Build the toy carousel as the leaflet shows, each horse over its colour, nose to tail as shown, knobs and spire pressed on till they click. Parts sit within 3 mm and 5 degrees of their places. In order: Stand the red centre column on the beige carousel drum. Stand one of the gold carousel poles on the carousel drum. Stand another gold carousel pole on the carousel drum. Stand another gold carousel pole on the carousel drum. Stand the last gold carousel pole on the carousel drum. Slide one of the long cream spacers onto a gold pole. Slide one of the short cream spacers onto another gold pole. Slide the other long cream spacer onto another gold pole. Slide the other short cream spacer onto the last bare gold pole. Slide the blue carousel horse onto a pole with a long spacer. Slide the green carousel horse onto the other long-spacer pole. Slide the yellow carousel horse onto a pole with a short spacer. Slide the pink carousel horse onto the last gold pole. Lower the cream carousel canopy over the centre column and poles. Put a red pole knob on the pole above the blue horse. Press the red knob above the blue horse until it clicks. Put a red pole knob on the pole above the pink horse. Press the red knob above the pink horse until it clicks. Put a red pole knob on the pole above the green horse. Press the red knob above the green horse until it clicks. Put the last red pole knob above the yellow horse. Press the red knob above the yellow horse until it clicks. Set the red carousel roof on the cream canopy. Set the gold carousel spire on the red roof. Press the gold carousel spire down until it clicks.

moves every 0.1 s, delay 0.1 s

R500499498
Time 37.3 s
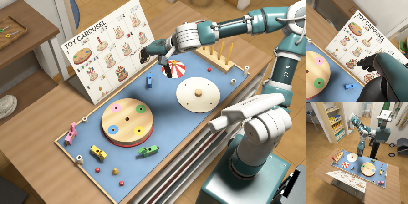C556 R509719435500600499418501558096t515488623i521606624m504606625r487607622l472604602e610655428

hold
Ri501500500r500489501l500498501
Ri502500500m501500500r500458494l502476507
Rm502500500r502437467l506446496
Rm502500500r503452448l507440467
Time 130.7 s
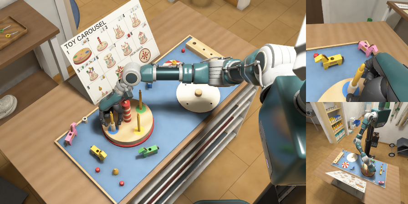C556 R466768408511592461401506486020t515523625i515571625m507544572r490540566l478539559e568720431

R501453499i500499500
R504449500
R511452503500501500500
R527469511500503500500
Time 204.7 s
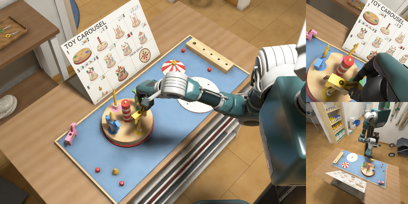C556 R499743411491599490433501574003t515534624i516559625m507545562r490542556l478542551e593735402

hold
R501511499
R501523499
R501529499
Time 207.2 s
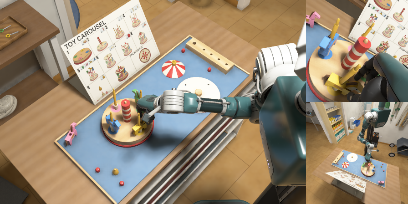C556 R498766411491599490433501575015t515526624i515568626m507544567r490541560l478540555e602734404

Rm500500502r500500502l500500502
R501492499m500500502r500500502
R501479499m500500502r500500502
R500465500m500500502l500500501
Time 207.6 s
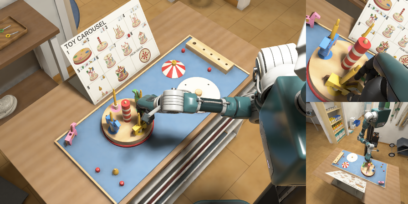C556 R498764411491599490433501575016t515525624i515569626m506543571r490540565l479539558e601734404

R500455500m500500502
R491454499500499500500m500500502
R474462498500496499500m500501502e456499514
R459472498500493499500e446497515
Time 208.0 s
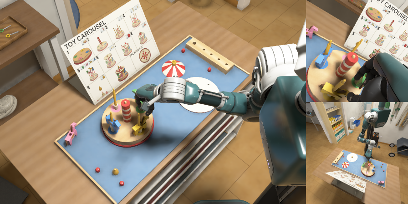C556 R495745411490599490432501574016t515525624i515569626m506543573r490540566l478539559e589734407

R451480498500492499500e445494511
R448487497500491500500
R447494497501490500500
R449504497501490500500
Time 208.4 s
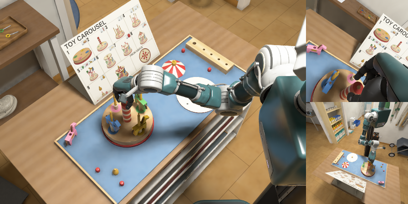C556 R477738410493599489424502566016t515525624i515569626m506544574r490540566l478539559e571732410

R450514497501490500500
R453523497501490500500
R456530497500490501500
R459534498500490501500
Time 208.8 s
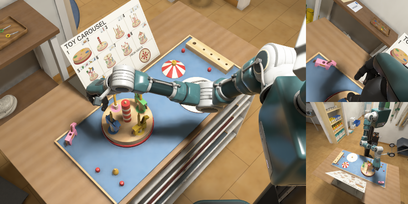C556 R455743409496599490415502553016t515525624i515569626m506544574r490540566l478539559e555727410

R461537498501490501500
R464537498501491501500
R468535497501492501500
R474530498500494501500
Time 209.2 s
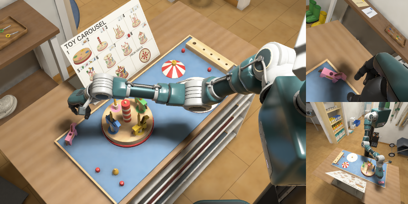C556 R435760408498599490408502539016t515525624i515569626m506544574r490540566l478539559e541720407

R481523498500495501500
R489514498
R496506498501499501500
hold
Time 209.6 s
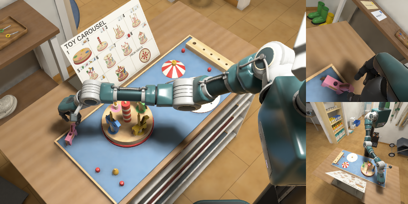C556 R427768407498599489406502533016t515525624i515569626m506544574r490540566l478539559e535717405

R502500499
hold
hold
hold
R501501499
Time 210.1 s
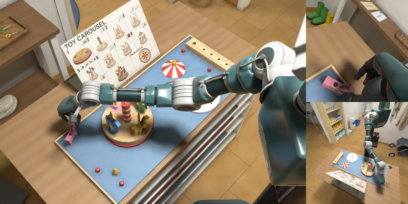C556 R427768407498599490406501533016t515525624i515569626m506544574r490540566l478539559e535717404

hold
hold
hold
R501508498
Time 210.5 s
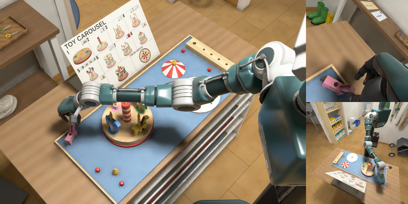C556 R427769407498599490406501533016t515525624i515569626m506544574r490540566l478539559e535717404

R500518497
R500519497
R501513498
R502507499
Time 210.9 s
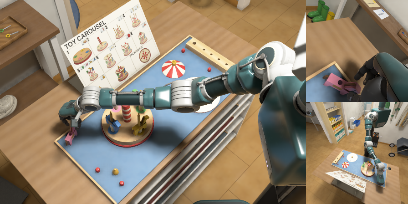C556 R426776406498599490406501533016t515525624i515569626m506544574r490540566l478539559e534717403

hold
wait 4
R501498499
hold
hold
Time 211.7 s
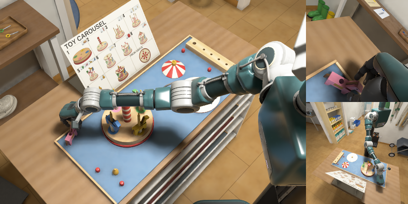C556 R426777406498599490406501533016t515525624i515569626m506544574r490540566l478539559e534717402

hold
Rt500505500i500494500
hold
Rt501505500i501493500
Rt500505500i501493500
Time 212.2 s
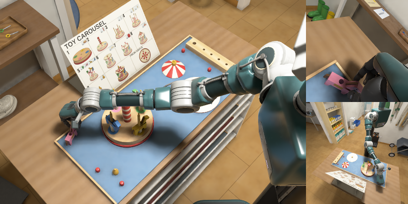C556 R426777406498599490406501533009t515529624i515564626m506544574r490540566l478539559e534717402

Rt500504500i501493500
Rt500505500i501493500
Rt500503499i500496498
Rt501507498i501492497m500500498r500500499l501500499
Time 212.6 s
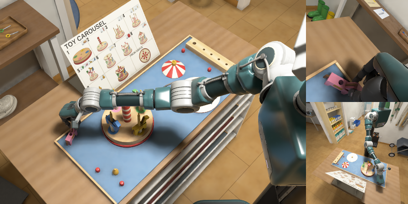C556 R426777406498599490406501533004t515532625i516558627m506544575r490540566l478539559e534717402

Rt501510497i502491496m500500497r500500497l501500497
Rm500500497
Rt501510497i501490497m500500497r500500497l500500497
R501498499m500500497r500500497
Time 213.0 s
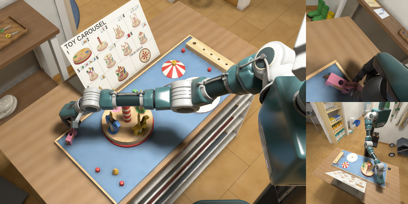C556 R426777406498599490406501533003t515533624i516558626m507544571r490540562l479540556e534717402

R503492499500498500500m500500497l500500498
R505481497500496500500m500500497r500500497l501501498
R511479494500492500500
R518485489500486500500m500500497r499501497l500501498
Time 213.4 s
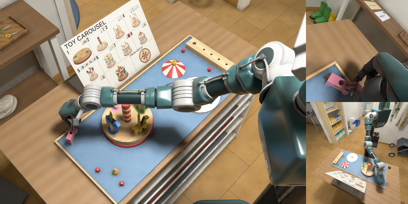C556 R427772406498599490404501529003t515533624i516558626m507544568r491540559l479540554e535717404

R523491487500482500500
R523493486499481500500m500500497l500501498
R524494486499481500500
R524494486499481500500m500501498r500501499l500501499
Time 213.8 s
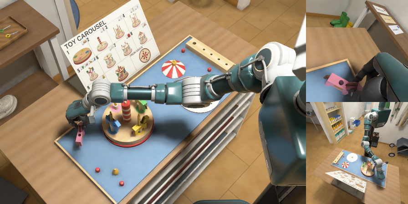C556 R437768401500599490400500504003t515533624i516558626m507544564r490541557l479541552e543721410

R524495486499480500500
R523496486500480500500
R523497486500481499500r500502499
R523498486499481499500
